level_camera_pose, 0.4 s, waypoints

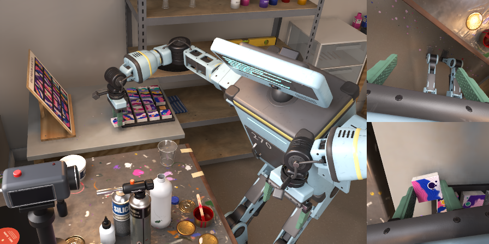R -236 970 1356, -1 100 1, -47 -1 88, 45. L 321 814 732, -1 100 1, -61 -2 79, 110. Base. Camera 1026, 3 58 81, 100 -5 0
R441742589499600501453499588045 L580703433499600501439498579110 B500500500

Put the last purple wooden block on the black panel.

R462741607499600501411499546033
